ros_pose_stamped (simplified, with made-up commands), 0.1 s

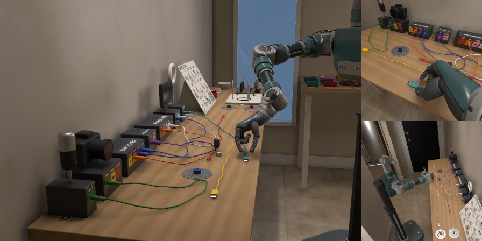R 683 104 37, 29 43 -86, 83 -56 0, 12, tips 15 28 125, 15 66 126, 6 43 74, -10 41 66, -21 39 60. Base. Camera 1442 1216 454, -40 -89 -23, -91 42 -2
pose: {position: {x: 0.6826, y: 0.1045, z: 0.0375}, orientation: {x: -0.850, y: -0.453, z: -0.237, w: 0.125}}
gripper: {position: 0.0119}
thumb: {thumb_x: 0.0147, thumb_y: 0.0279, thumb_z: 0.1246}
index: {index_x: 0.0154, index_y: 0.0662, index_z: 0.1257}
middle: {middle_x: 0.0061, middle_y: 0.0434, middle_z: 0.0742}
ring: {ring_x: -0.0102, ring_y: 0.0407, ring_z: 0.0664}
little: {little_x: -0.0214, little_y: 0.0387, little_z: 0.0600}
base: {forward: 0.0000, left: 0.0000, turn_left: 0.000}

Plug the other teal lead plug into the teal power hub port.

pose: {position: {x: 0.6872, y: 0.1113, z: 0.0206}, orientation: {x: -0.850, y: -0.453, z: -0.238, w: 0.125}}
gripper: {position: 0.0115}
thumb: {thumb_x: 0.0140, thumb_y: 0.0282, thumb_z: 0.1244}
index: {index_x: 0.0150, index_y: 0.0667, index_z: 0.1256}
middle: {middle_x: 0.0060, middle_y: 0.0435, middle_z: 0.0744}
little: {little_x: -0.0212, little_y: 0.0386, little_z: 0.0601}
base: {forward: 0.0002, left: 0.0001, turn_left: 0.000}
